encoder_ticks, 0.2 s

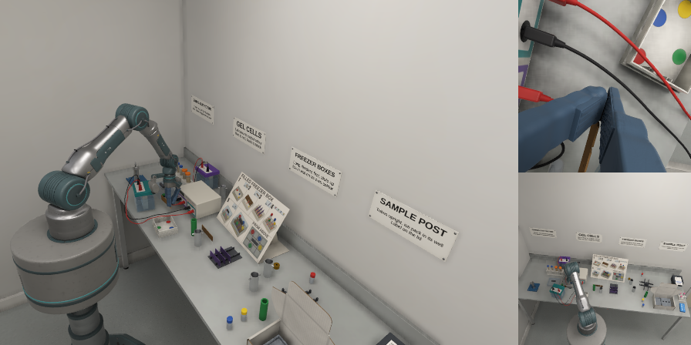R joints -31 57 91 -9 42 -57, 520 259 919, -10 -18 -98, -99 -8 11, 1. Torso joints 348. Base. Camera -20 -1203 1920, 55 70 -45, 81 -58 8
1700,2697,3085,1943,2527,1394,1,348,0,0,2048

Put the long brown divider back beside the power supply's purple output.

1702,2704,3082,1946,2522,1390,0,348,0,0,2048
